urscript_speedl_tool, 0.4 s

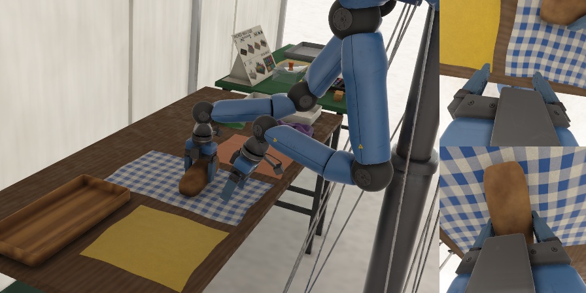R -9 789 1576, 0 100 0, -90 0 44, 75. L 94 724 1368, -32 94 13, 44 2 90, 94. Base. Camera 1632, 3 40 92, 100 -7 0

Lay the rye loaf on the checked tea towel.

speedl(in_tool([0.000, -0.001, 0.042, 0.00, 0.00, 0.00]), a=5) # right
rq_move(56) # right
speedl(in_tool([0.000, 0.000, 0.000, 0.00, 0.00, 0.00]), a=5) # left
rq_move(0) # left
set_base([0.000, 0.000, 0.000])
